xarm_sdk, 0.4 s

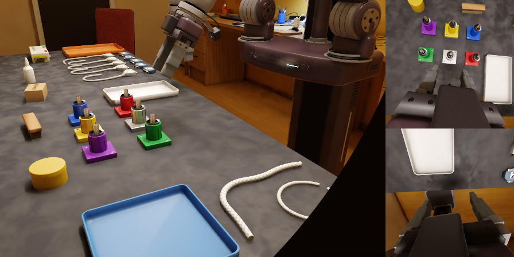R 395 -198 104, 0 0 -100, 0 -100 0, 94. L 602 54 138, 50 -12 -86, -22 -97 0, 56. Camera 980 721 328, -52 -75 -41, -82 57 0
right.set_servo_cartesian([394.9, -197.8, 104.3, -179.9, 0.2, 0.0])
right.set_gripper_position(850)
left.set_servo_cartesian([601.5, 53.8, 138.1, 179.7, -30.9, -12.8])
left.set_gripper_position(507)

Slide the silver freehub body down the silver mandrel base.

right.set_servo_cartesian([395.5, -197.8, 104.2, -180.0, 0.1, 0.0])
left.set_servo_cartesian([591.3, 56.4, 141.9, 179.7, -30.3, -12.8])
